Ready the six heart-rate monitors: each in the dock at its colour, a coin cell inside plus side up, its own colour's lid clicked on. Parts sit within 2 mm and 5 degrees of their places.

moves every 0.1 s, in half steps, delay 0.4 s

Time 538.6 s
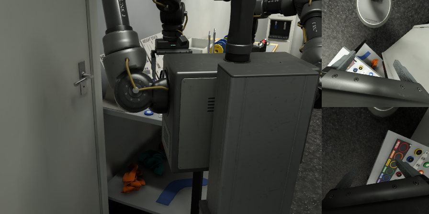C523 R591606594500600500401500485110e631524547 L512587528500600500401500485110e464490489

hold
R500494500 L500494500
R500482500e500482500 L500482500e500482500
R500462500e500464500 L500464500e500464500
R499448499e499450499 L500448497e499450499
R500444497e499448499 L500444497e499450496
R500446500e499450499 L500446500e499450496
R500452500e500454500 L500452500e500454500
R500460500e501458501 L500460500e500456503
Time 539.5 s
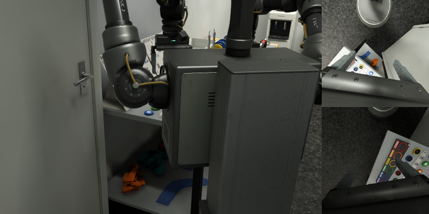C523 R591601594500600500401500485110e631521547 L512583528500600500401500485110e464487489

R500472500e503464503 L500472500e501462507
hold
L500498500
hold
hold
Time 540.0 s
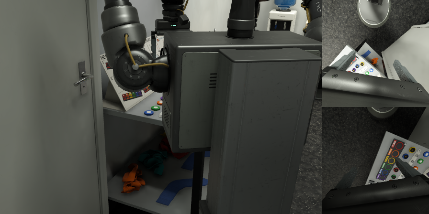C523 R591589594500600500401500485110e631509547 L512570528500600500401500485110e464475488

hold
hold
B500500502
B500500505
B500500510
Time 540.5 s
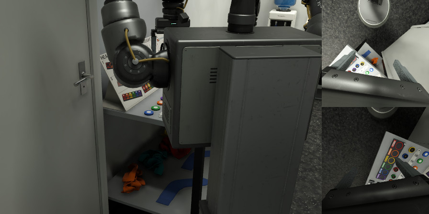C523 R591588594500600500401500485110e631507547 L512570528500600500401500485110e464473489

B500500515
B500500519
B500500524
L499500499 B500500528
R497500500 B500500532
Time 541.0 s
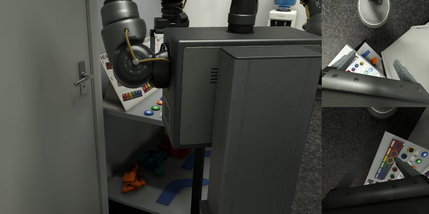C523 R589588595500600500401500484110e630507548 L510570528500600500401500483110e464472488

B499500536
B499500541
B500500545
B500500548
B500500553
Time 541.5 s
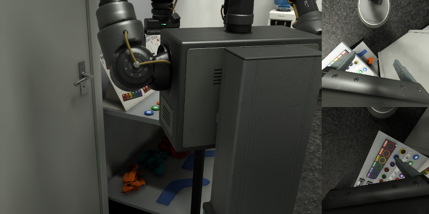C523 R573588597500600500403500474110e620507554 L502570523500600500403500474110e460472480

B499500556
R499498499 B500500560
B500500563
B500500567
L499500499 B499500570
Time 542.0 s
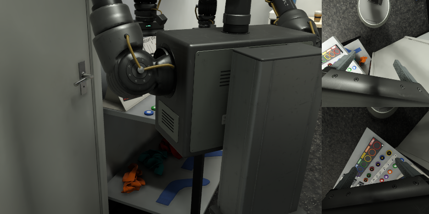C523 R546589598500600500409500458110e600507564 L488570513500600500409500458110e454472464

B499500572
B499500575
B500500578
R499500499 B500500579
B499500581
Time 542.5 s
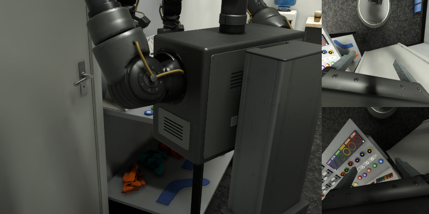C523 R508588592500600500422500438110e570507571 L473570495500600500422500437110e452472440

B499500583
R501498499 B500500586
B500500588
B499500589
L499500499 B499500590
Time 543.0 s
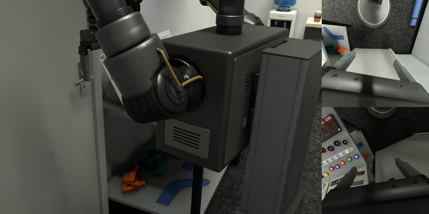C523 R467589573500600500443500418110e533507571 L461570470500600500443500418110e456472412

B499500591
R501498499 B499500590
B499500591
B500500592
B500500592
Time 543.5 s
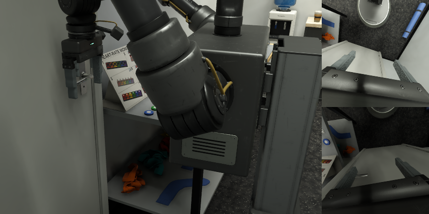C523 R429588539500600500472500404110e493507558 L456570439500600500472500404110e470473383

B500500592
B499500591
B499500590
B499500589
B499500587
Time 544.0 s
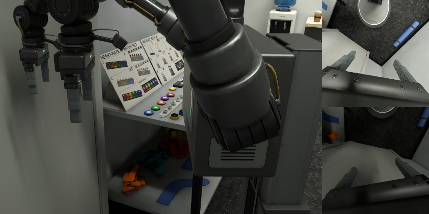C523 R404588493500600500505500400110e458507531 L462570408500600500505500400110e493473358

B499500585
B500500585
B500500583
B500500581
B499500579
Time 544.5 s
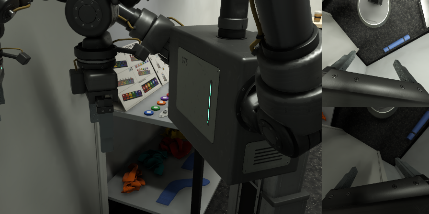C523 R395588443500600500536500407110e434507496 L477570380500600500536500407110e523473344

B499500576
B499500573
B500500570
B500500568
R499500501 B500500564
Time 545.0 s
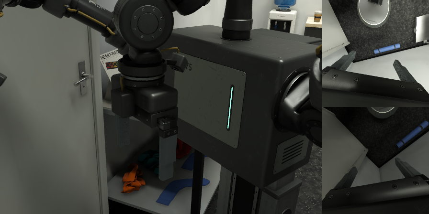C523 R401588397500600500562500421110e423507459 L498570361500600500562500421110e552473339

B499500560
B499500557
L500498503 B499500553
B500500549
R499500501 B500500546
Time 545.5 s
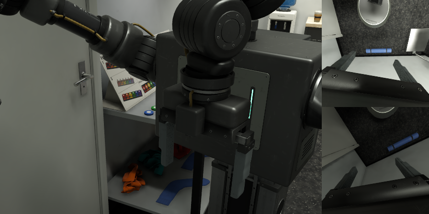C523 R416588361500600500579500439110e422507426 L519570349500600500579500439110e578473342

B500500541
B500500537
L500500503 B500500533
R500500503 B500500529
L499500501 B499500524
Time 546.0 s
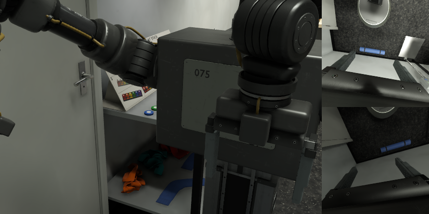C523 R433588338500600500589500454110e427507401 L536570345500600500589500454110e596472348

R499500501 B500500520
B500500515
R499500501 B500500511
B500500506
L499500501 B499500501
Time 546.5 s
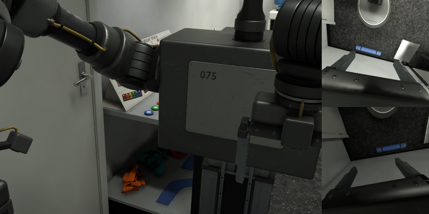C523 R445588326500600500593500464110e433507387 L546570344500600500593500464110e606472354

B495500494
B488500484
B481501474
R498496507 B473501465
R497496508 B467501458
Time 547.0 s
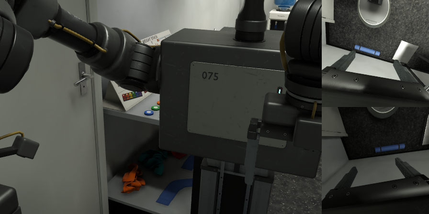C523 R448588323500600500594500466110e434507383 L549570344500600500594500466110e609472356

L500498506 B460502451
R501498504 B455502442
B449503435
L501498504 B445504429
R501496504 L501498504 B441504423
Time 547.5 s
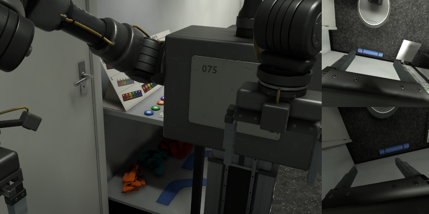C523 R439589348500600500590500456110e433507406 L542570357500600500590500456110e605473361

B439504423
R503498500 B436505419
B435505416
B433506415
R503498503 B434505417
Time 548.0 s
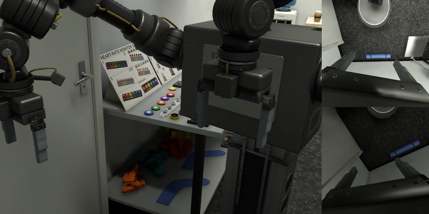C523 R432588406500600500576500435110e440507460 L534570388500600500576500435110e595473375

B434505416
B436505419
B439505422
B442505426
B446504432
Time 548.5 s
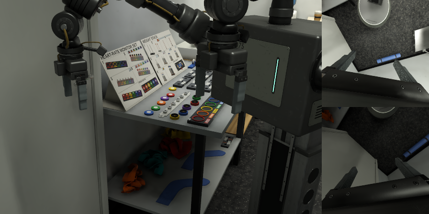C523 R444589475500600500552500415110e468507524 L535570427500600500553500415110e590473396

R500500497 B452503441
B456503446
R499500493 B463503452
B468502460
B476502471
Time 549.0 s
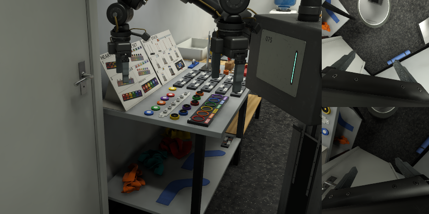C523 R471588530500600500527500404110e509507573 L547570460500600500527500404110e591473415

R497502497 L497500497 B483501481
B490501489
R495502494 L496502493
hold
hold
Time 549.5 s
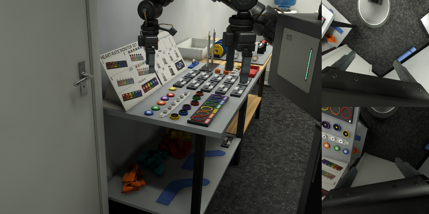C523 R493588557500600500512500401110e539507595 L557569476500600500512500401110e594473427

hold
hold
hold
hold
hold
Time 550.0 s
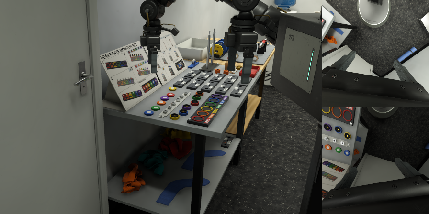C523 R494588558500600500512500401110e543507596 L557570476500600500512500401110e595473427

R499500499
hold
hold
R509516513500498500460 B500500500
R516534526500498500460
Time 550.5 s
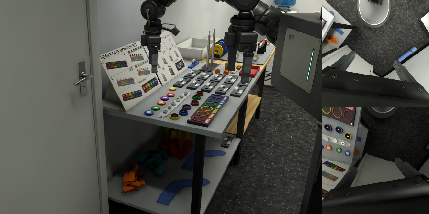C523 R495588558500600500511500401110e543507597 L557570476500600500511500401110e595473427

R524554543500496500460
R526564555500494500467
R532576563500494500500
R536580565500494500500
R537584566500494500500
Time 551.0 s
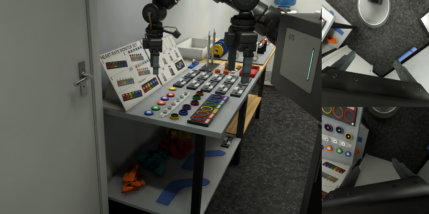C523 R496592561500600500512500401086e543508600 L557570476500600500511500401110e595473428

R537584566500492500500e512560574
R539584568500492500500
R537584566500492500500e517568569
R536584568500494500500e522570567
R536584568500494500500
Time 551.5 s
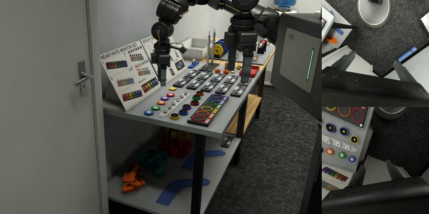C523 R504612577500600500518500402060e544518617 L557570476500600500511500401110e595473427

R536584568500494500500e530568562
R536584565500492500500e531570553
R532578555500494500500
R524568543500494500500
R516556526e515546522
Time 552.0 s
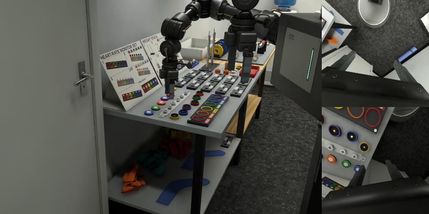C523 R513632594500600500524500403060e549535633 L557570476500600500511500401110e595472427

R507544510
R503528503
R499514501
R500504500
hold
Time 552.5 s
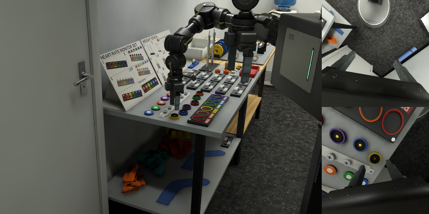C523 R519650604500600500528500404060e554549643 L557570476500600500511500401110e595472427

R501500499
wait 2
R501514499
R503528500
R503538500
R500536500
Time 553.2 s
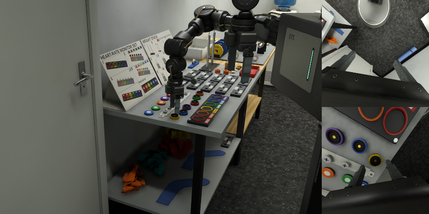C523 R519653605500600500528500404060e554552643 L557570476500600500511500401110e595472428

R500526500
R501514499
hold
hold
hold
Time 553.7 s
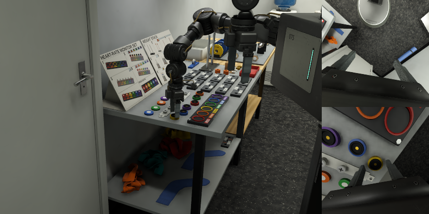C523 R520659605500600500528500404060e553556642 L557570476500600500511500401110e595472428

R500500500500500500460
R500500500500500500460
R500500500500500500460
R500500500500500500460
R500500500500500500490
